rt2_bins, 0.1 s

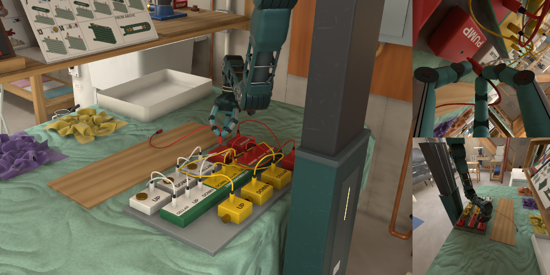R 321 -144 898, -25 72 -65, -22 61 76, 12, tips 0 -23 152, 9 5 150, -8 5 150. Base. Camera -488 1075 1549, 53 -74 -42, -81 -59 2

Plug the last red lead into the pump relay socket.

0 128 128 128 128 128 128 255 128 128 128 128 128 128 128 128 128 128 128 128
